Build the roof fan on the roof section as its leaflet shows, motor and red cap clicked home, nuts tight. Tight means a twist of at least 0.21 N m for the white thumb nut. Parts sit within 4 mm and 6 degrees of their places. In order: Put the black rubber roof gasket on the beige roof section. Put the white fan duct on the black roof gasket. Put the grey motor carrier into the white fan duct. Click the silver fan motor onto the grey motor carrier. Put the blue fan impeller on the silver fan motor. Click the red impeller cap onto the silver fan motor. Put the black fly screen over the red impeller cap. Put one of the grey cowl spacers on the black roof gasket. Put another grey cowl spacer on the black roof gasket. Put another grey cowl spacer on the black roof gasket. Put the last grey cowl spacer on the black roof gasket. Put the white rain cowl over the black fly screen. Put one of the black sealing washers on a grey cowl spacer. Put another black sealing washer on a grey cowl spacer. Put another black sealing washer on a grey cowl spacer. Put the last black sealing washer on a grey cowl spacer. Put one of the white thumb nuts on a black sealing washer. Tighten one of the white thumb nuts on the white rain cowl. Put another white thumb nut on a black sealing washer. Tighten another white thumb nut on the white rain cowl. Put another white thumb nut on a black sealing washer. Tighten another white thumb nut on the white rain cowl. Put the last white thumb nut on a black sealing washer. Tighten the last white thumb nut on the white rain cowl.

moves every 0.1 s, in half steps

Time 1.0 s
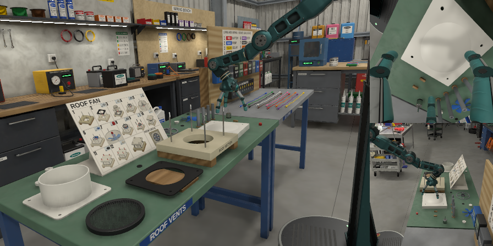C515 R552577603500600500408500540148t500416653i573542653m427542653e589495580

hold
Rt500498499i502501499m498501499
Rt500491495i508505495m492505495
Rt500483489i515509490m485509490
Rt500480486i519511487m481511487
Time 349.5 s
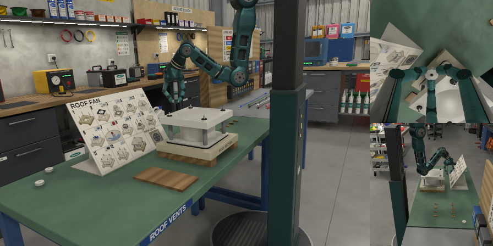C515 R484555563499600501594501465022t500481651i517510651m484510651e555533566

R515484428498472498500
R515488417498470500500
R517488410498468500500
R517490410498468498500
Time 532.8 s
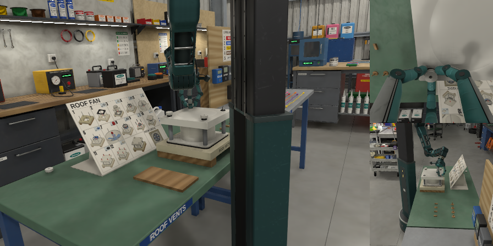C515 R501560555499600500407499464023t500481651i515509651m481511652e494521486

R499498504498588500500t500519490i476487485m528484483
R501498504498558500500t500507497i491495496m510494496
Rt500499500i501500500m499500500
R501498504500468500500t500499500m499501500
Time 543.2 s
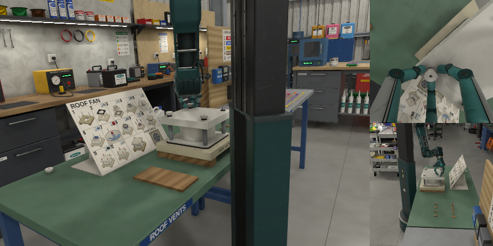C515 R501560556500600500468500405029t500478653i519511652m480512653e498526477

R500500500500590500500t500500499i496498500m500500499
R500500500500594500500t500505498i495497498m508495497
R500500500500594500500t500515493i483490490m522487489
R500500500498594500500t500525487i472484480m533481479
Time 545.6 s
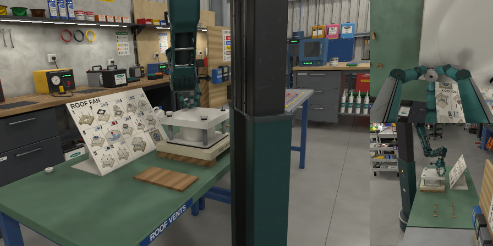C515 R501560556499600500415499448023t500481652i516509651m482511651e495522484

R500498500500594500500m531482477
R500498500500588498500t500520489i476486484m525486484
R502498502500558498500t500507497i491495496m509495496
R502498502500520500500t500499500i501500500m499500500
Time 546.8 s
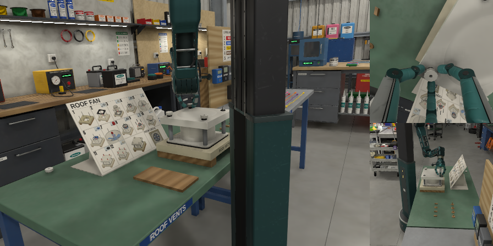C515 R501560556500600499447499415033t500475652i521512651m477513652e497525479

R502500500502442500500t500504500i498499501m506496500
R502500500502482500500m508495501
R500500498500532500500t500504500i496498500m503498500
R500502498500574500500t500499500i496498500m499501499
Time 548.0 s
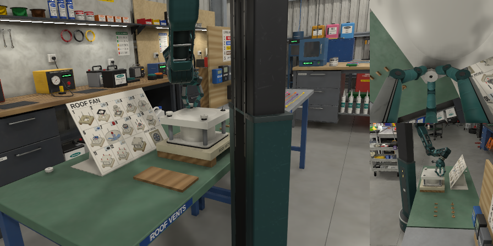C515 R501561556500600500400500506023t500480651i516509652m482511652e493517493

R502498500500468500500t500498500i501501500m498501500
R502500502500426502500t500498500i501501500m498501500
R502500500500408500500t500498500i501501500m498501500
R502500498500406500500t500496500i502501499m497502500
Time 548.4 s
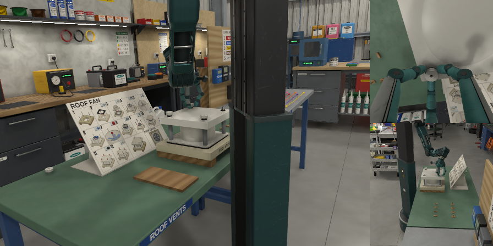C515 R501560556500600500407500463029t500477652i519511652m479512653e494521487

R500500498500406500500t500498500i502501499
R500500500500406500500t500498500i503502500
R500500500500406500500t500498501i503502501
R500500500502414500500t500501501i499500501m503498500
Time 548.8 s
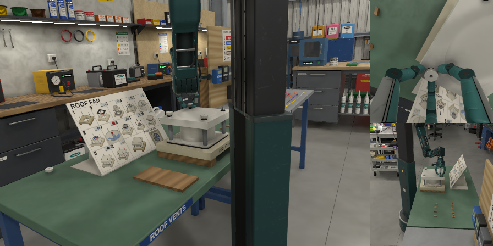C515 R501560556500600499455499411035t500475652i522513652m477513653e497525479

R502500498502444500500t500504501i497498501m504497500
Rt500505500
R500500500500532502500t500506500i495497500m505497500
R498500500500574500500t500501499i498499499m502499499
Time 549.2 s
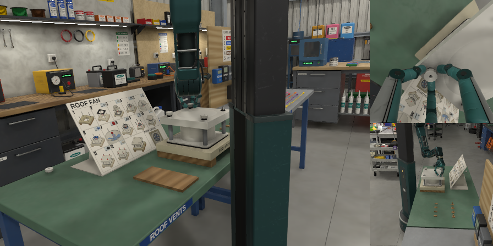C515 R501560556500600500468499405028t500478653i519511653m479512653e499526478

R498500500500592500500t500510496i488493494m513492494
R500500500500594500500t500520490i477487485m524486485
R502500500498594500500t500528484i468482476m532481476
R502498500498594500500m532481476
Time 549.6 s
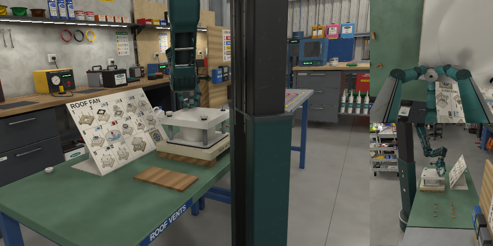C515 R501561556499600500420499440023t500480652i516509651m482510652e495522484

R500498500500594498500
R500498500500588498500t500520489i476486484m525485484
R502496500500558500500t500507497i491495496m509495496
R502496500500520500500t500499500i501500500m499500500
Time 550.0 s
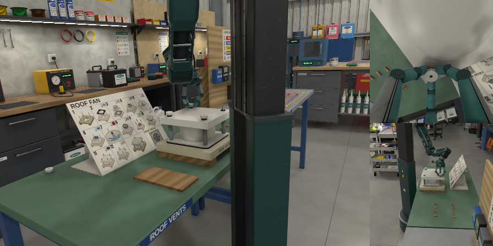C515 R501561556500600500400500506023t500481652i517510651m482510652e493517492

R502498500500468500500t500499500m499501500
R502498500500426500500t500498500i501501500m499501500
R502500500500408500500t500498500m498501500
R500500498500404500500t500496500i502501500m497502500
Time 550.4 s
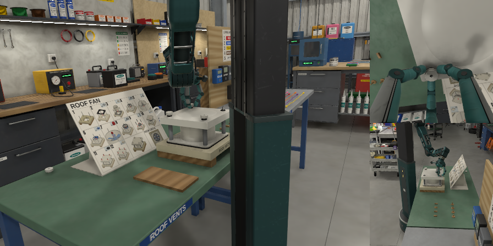C515 R501560556500600500407500463029t500478652i519511652m479512652e494521487

R500500498500404500500i502501499
R500500500500406500500i503502500
R500502500500406500500t500498500
R500500500502414500500i502501501
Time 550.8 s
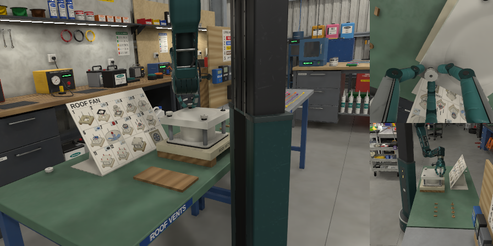C515 R501560556500600499447499415034t500475652i521512652m477513652e497525479

R502498500502448500500
R502500498502482502500i502501500m499500500
Ri501501500
R500500500500500500500
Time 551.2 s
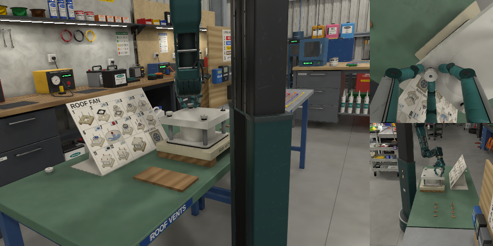C515 R501560556500600500477500403037t500473652i523513652m477513652e499526477

hold
Rt500502500i498499500m502499500
R500500500500496500500t500507500i493496500m507496500
R500500500500500500500t500502500i497498499m503498499
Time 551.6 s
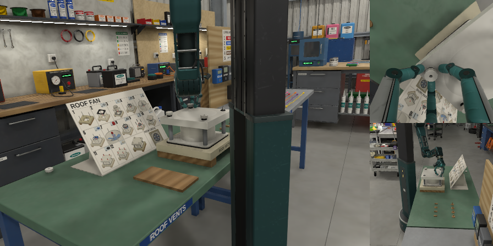C515 R501560556500600500479500402033t500476652i522512652m478513652e499526477

R500500498500536500500t500511495i486492493m515492493
R500500498498574500500t500518490i477486485m525486484
R500500500500590500500t500519490i477487486m525485484
R500498502500594500500t500521490i477486485m527484483
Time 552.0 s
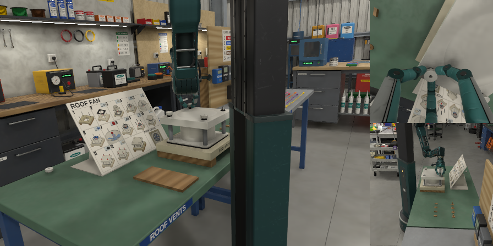C515 R501561556499600500438499421023t500480650i516509650m482511651e496525480

R500498502500594500500t500523488i474485482m529483480
R502498502500594498500t500524487i473484480m530482478
R502498502498594498500
R502498502498588500500t500518491i478488486m524486485
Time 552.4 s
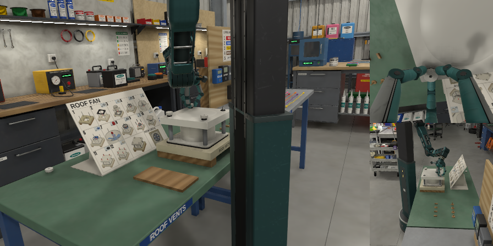C515 R501561556500600500404500473022t500480650i516509650m482510651e493519489

R504496501500558500500t500506497i492495496m509495496
R504496501500520500500t500499500i500500501m499500500
R504498501500468500500t500499500i501500500m499501500
R504498501500426502500t500498500i501500500m499501500
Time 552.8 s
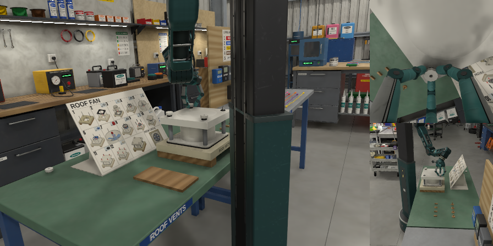C515 R501560556500600500400500497027t500478651i518510651m480511651e493518491

R502500500498408502500i500500499
R502500500500404500500
R500502498502406500500
R500502498502406500500i499499499m500500499
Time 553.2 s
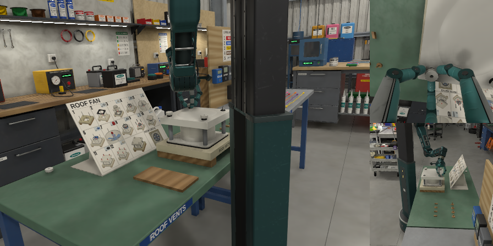C515 R501560556500600499426499433029t500477651i519511650m479512651e495523482

R500500498500406500500
R500500500500412500500t500499502i501501502m498501501
R500500500502442500500t500501502i500500503m497502502
R500500500502482502500i500500502
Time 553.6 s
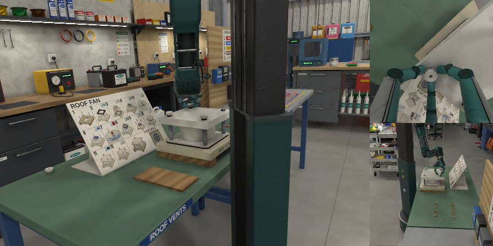C515 R501560556501600500477500403031t500477652i519511652m478513652e499526477

R500500500500532502500t500504500i497498500
R500500500500574500500i498499500m501500500
R498500500500590500500t500511495i487492493m515492493
R498500500500594500500t500520489i475486484m527484484
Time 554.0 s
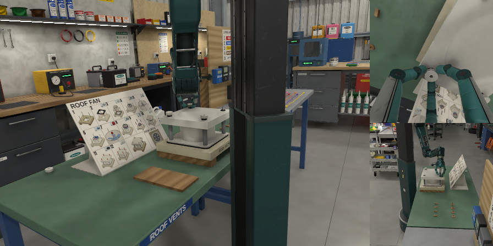C515 R501560556500600500445500416029t500479653i518510652m477513653e497525480

R498500500500594500500t500527484i467481475m533481477
R498498500500594500500m531482479
R498498500498594500500
R500498502498588500500t500519490i475486484m523487486
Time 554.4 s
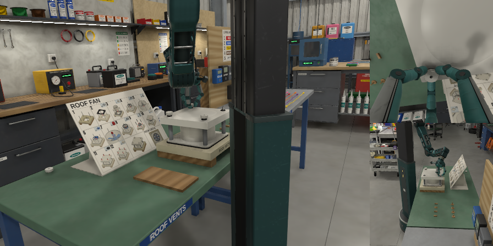C515 R501561556499600500402499481022t500482651i516509651m481511651e493519489

R500498502498558498500t500507497i491495495m508495496
R500496502500520498500t500499500i501500500m499500500
R500498502500468500500t500499500
R500500502500426502500t500498500i501500500m499501500
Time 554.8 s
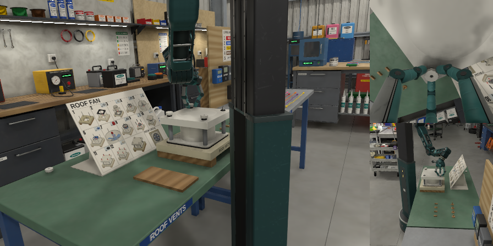C515 R501560556500600500400500496027t500479652i518511652m480511651e493518491

R500500500500410502500t500498500i501500500m498501500
R502500498500406500500t500498499i501501499m497502500
R502500498500406500500t500498499
R500500500500406500500t500498500i502501500m499501500
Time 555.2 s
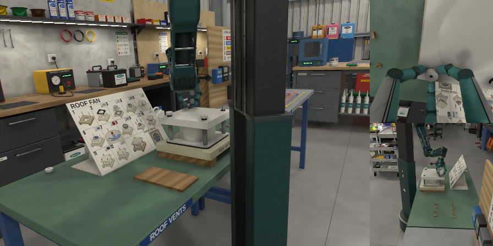C515 R501560556500600499426499432031t500477651i519511651m478513651e495523482

R500500500502406500500t500497501i503502501m500500501
R500500498502412500500t500500501i500500501m500500501
R502500498502442500500t500503501i497498501m504497501
R502500500500482500500m508496501
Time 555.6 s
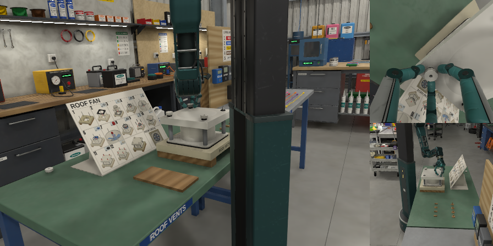C515 R501560556500600500475500403034t500475652i521512652m477513652e499526477

R500500500500534500500t500504500i496498500m503498500
R498502500500574500500t500505500i496498500m499501500
R500502500500592500500t500505498i493496497m508496496
R500500500500594500500t500515492i480489488m521488488
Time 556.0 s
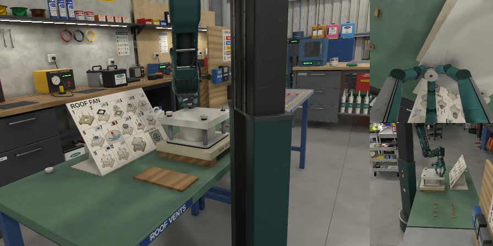C515 R501560556500600500446500416027t500479653i518510653m480512653e496525480

R500500498498594500500t500524486i469482478m532481479
R500500500498594500500t500525485i468482475m533481477
R500498500500594500500t500525485i468481475m533481476
R500498500500588498500t500519490i474485483m526485484
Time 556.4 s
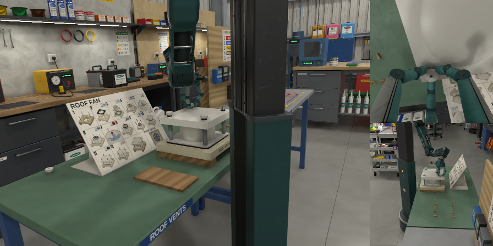C515 R501561556499600500402499481022t500481651i516509652m482510652e493519489

R502498500498558498500t500507497i491495496m509495496
R502498500500518500500t500499500i501500500m499500500
R502498500500468500500t500498500m499501500
R502498500500426500500t500498500i501501500m499501500
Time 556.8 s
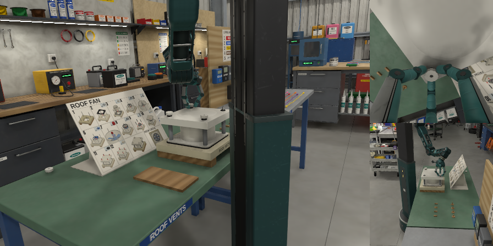C515 R501560556500600500400500497027t500479652i519511653m480511652e493517491

R500500500500408500500t500498500m498501500
R500500498500406500500t500496500i502501499m497502500
R500500498500406500500t500497500i502501499
R500500500500406500500i504502500
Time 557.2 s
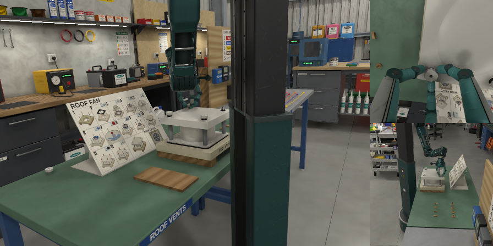C515 R501560556500600499426500432032t500475652i520511652m478513652e495523482

R500500500502406502500t500498500
R502500500502412502500t500501501i499499501m502499500
R502500500502442500500t500504501i497498500m504498500
R502500498500482500500t500508501i496498500
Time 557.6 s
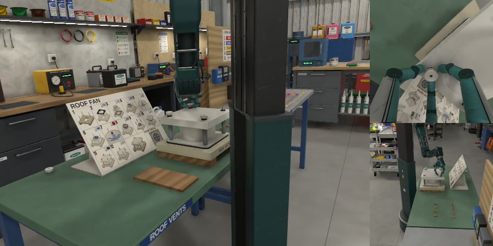C515 R501560556500600500477500403032t500476652i521512653m478512652e499526477

R500500498500532500500t500505500i495497500m504498500
R500502500500574500500t500501500m499500500
R498502500500592500500t500503499i499500500m502499500
R500500500500594500500t500513494i488493493m514492493
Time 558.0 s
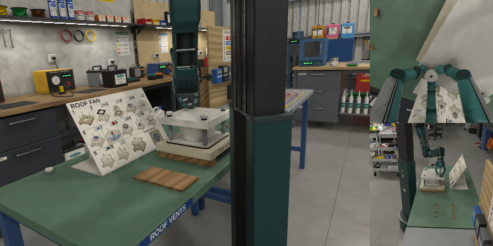C515 R501561556499600500438500421027t500478653i518510653m479512653e497525480

R500500500498594500500t500523488i476486484m526485484
R500498500498594500500t500527485i470482478m531482478
R498498500500594498500t500525486i471483479
R500496500500588498500t500520490i477487485m524486486
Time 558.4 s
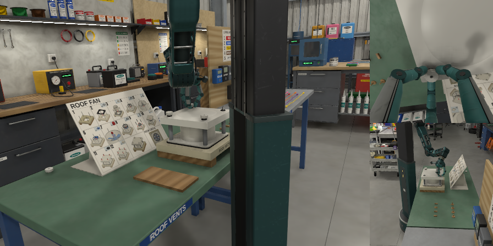C515 R501561556499600500402500481023t500482652i517510652m482511651e493519489

R500496500500558500500t500507497i492495496m508495496
Rt500499500i501500500m499500500
R500498500500468500500t500498500i501501500m499501500
R500498500500426500500t500498500i501501500m498501500
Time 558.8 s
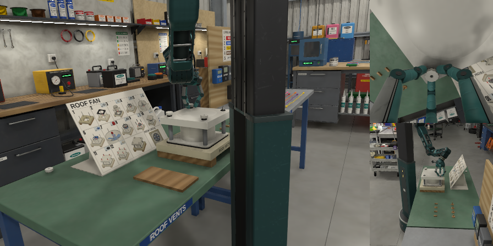C515 R501561556500600500400500503026t500480652i518511652m480511652e493518491

R500498500500408500500t500498500i501501500m498501500
R500500500500406500500t500495500i504502500m496502500
R500502498500406500500t500495500i504502500m496502500
R500502498500406500500m498501500
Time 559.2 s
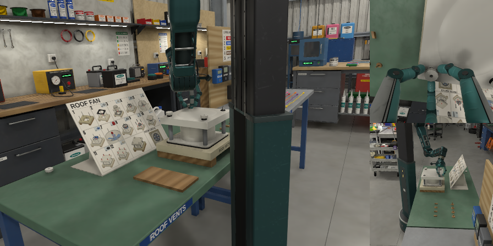C515 R501560556500600499426499432035t500475652i522513652m477513652e495524482

R500500500500406500500
R502500500502414500500
R502500498502446500500
hold
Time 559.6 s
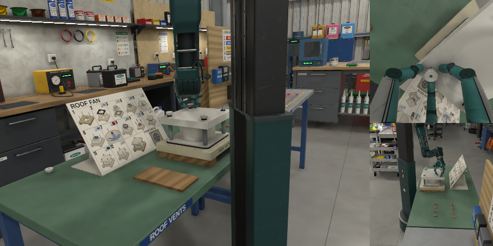C515 R501561556500600500476500403038t500473652i523513652m476514652e499526477

R500500500
hold
R500500500500500500500t500503500i498499500m501499500
R500498500500496500500t500505500i496498500m506496500
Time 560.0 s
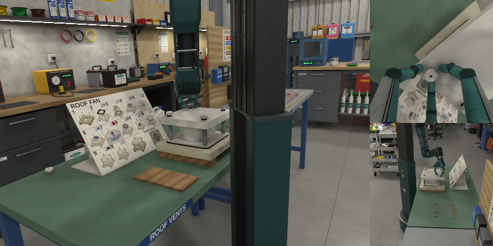C515 R501561556500600500477500403037t500473652i523513652m476514652e499526477

R500500500500500500500t500505500m509495500
R500500500500534500500t500505500i496498500m505497500
R500500498500574500500t500505500i496498500m499501500
R500500500500592500500t500500499i496498500
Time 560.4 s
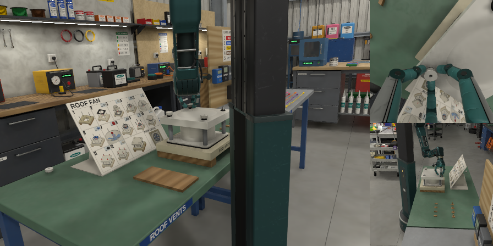C515 R501560556500600500461500408028t500478653i519511652m481511653e497525478

R500502500498594500500t500506498i495497498m507496497
R500500500498594500500t500516492i482490489m521488489
R500498500500592500500t500526486i471484479m532481479
R500498500500594498500t500528484i468482476m535480475
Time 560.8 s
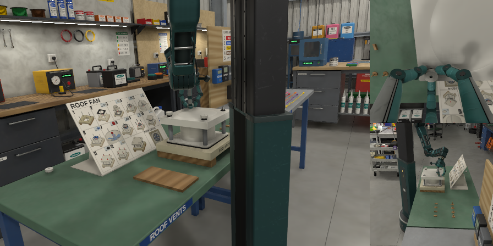C515 R501561556499600500407499464023t500481652i516509651m481511652e494521486

R500498502500588498500t500521489i476486484m528484483
R500498502500558500500t500507497i492495496m510494496
R501498504500518500500t500499500i501501500m499500500
R501498504500468502500t500498500i502501500m499501500
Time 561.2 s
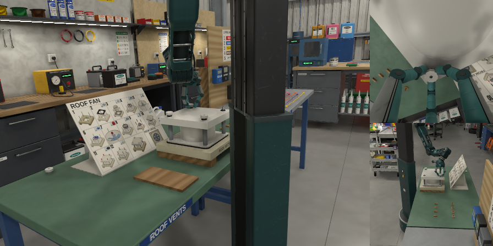C515 R501561556500600500400500507025t500480652i517510652m480512652e493517492

R502498502500426502500t500498500i502501500m498501500
R500500500500408500500t500497500i501501500m498501500
R500500498500406500500t500496500i502501500m497502500
R500500498500406500500i502501500m498501500
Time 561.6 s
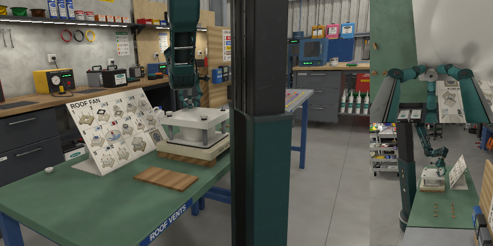C515 R501560556500600499415499447031t500476652i520511652m478513652e495522484

R500500500502406500500t500497500i503502500
R500500500502406500500
R500500500500412500500t500502500i498499500m502499500
R502500500500442500500t500504500m504498500
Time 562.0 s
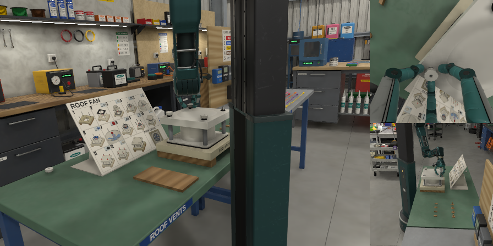C515 R501560556500600499469499405035t500474652i522513652m477513652e498526478

R502500500502480500500
R500500498502532500500t500504500i497498500m504498500
R500500498500574500500t500504501i497498501m500500499
R500500500500592500500t500499501
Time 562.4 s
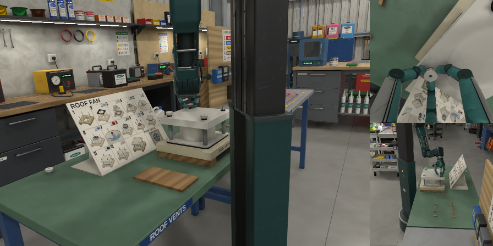C515 R501561556500600500461500408028t500478652i519511652m480512653e497525478

R500500500500594500500t500501499i499500500m502499499
R500500500500594500500t500511495i487493493m516491494
R500500502498594500500t500522489i475486483m528484484
R500500502498594500500t500528484i468481475m535480475
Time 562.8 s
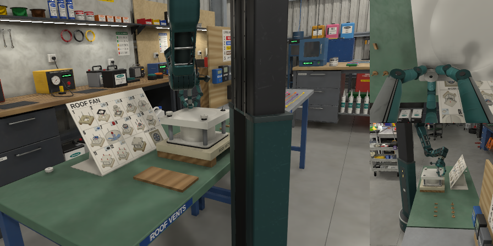C515 R501561556499600500407499464023t500480652i516509652m481511652e494521486

R500498502500588500500t500520489i475486483m527485483
R502498500500558500500t500506497i491495496m509495496
R502498500500520500500t500499500i501500500m499501500
R502498502500468500500t500498500i501501500m498501500
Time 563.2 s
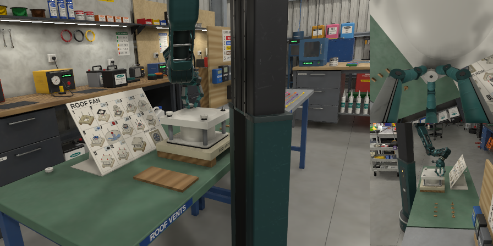C515 R501561556500600500400500507024t500480652i517510652m481511652e493517492

R502500502500426500500t500497500i502501500m498501500
R500500500500408500500t500497500i501501500m497501500
R500500498500406500500t500496500i502501499m496502500
R500500498500406500500i502501500m498501500
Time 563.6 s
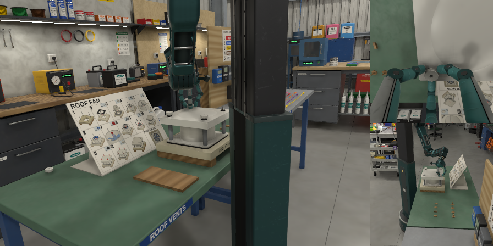C515 R501561556500600500415499447031t500476652i520511652m478513652e495522484

R500500500500406500500t500497500i503502500
R500500500500406500500
R502500498502412500500t500502501i499499501m502499501
R502500498502444500500t500508500i497498500m506496500
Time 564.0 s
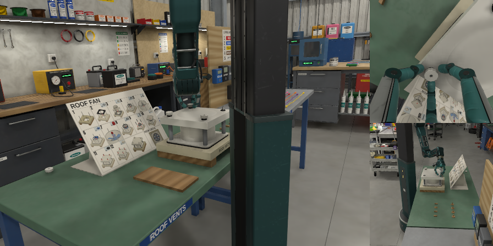C515 R501560556500600499470500405036t500474652i522513652m477513652e498526478

Rt500509500i496498500m504498500
R500500500500532502500t500505500i495497500m505497500
R500502500500574502500t500499500m500500499
R500500500500592500500t500502499i499500500m503499499
